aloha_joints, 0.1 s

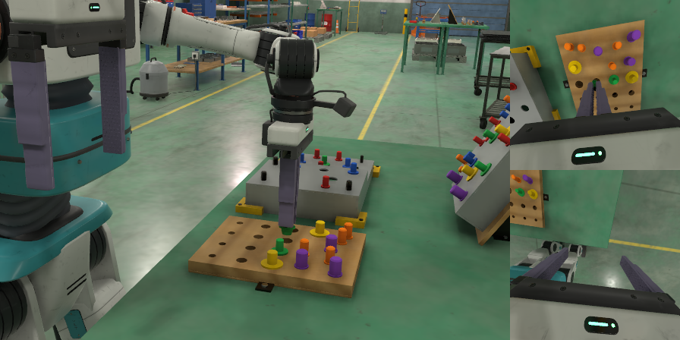R joints 119 78 -89 132 115 -107 58, 289 -309 244, 0 0 -100, 0 -100 0, 128. L joints 77 23 -83 99 -101 94 -106, 433 62 60, 0 0 -100, -1 -100 0, 7. Torso joints 389. Base. Camera 618 -824 413, -25 92 -29, 96 27 3
[1.351, 0.408, -1.446, 1.732, -1.763, 1.637, -1.842, 0.05, 2.081, 1.361, -1.551, 2.304, 2.011, -1.874, 1.014, 1.00, 0.389, 0.000, 0.000, 0.000]

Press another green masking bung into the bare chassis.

[1.390, 0.510, -1.406, 1.793, -1.705, 1.679, -1.883, 0.00, 2.081, 1.360, -1.550, 2.305, 2.011, -1.875, 1.014, 1.00, 0.389, 0.000, 0.000, 0.000]
